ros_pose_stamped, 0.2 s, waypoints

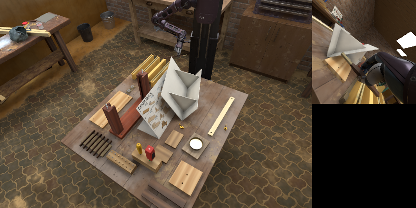R 263 -191 150, 53 -13 -84, 85 8 52, 9, tips 11 27 105, 20 48 105, 5 49 105, -9 35 47, -16 29 49. Base. Camera 1693 81 1232, -60 -23 -77, -26 96 -8
pose: {position: {x: 0.2632, y: -0.1906, z: 0.1504}, orientation: {x: 0.662, y: 0.693, z: 0.142, w: 0.246}}
gripper: {position: 0.0089}
thumb: {thumb_x: 0.0110, thumb_y: 0.0272, thumb_z: 0.1046}
index: {index_x: 0.0198, index_y: 0.0480, index_z: 0.1051}
middle: {middle_x: 0.0053, middle_y: 0.0493, middle_z: 0.1048}
ring: {ring_x: -0.0087, ring_y: 0.0354, ring_z: 0.0474}
little: {little_x: -0.0159, little_y: 0.0295, little_z: 0.0494}
base: {forward: 0.0000, left: 0.0000, turn_left: 0.000}

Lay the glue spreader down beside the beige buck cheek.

pose: {position: {x: 0.2634, y: -0.1917, z: 0.1502}, orientation: {x: 0.662, y: 0.693, z: 0.143, w: 0.246}}
gripper: {position: 0.0000}
thumb: {thumb_x: 0.0136, thumb_y: 0.0450, thumb_z: 0.0982}
index: {index_x: 0.0178, index_y: 0.0398, index_z: 0.1012}
middle: {middle_x: 0.0044, middle_y: 0.0409, middle_z: 0.1017}
ring: {ring_x: -0.0090, ring_y: 0.0356, ring_z: 0.0470}
little: {little_x: -0.0149, little_y: 0.0295, little_z: 0.0496}
base: {forward: 0.0197, left: 0.0495, turn_left: 0.006}
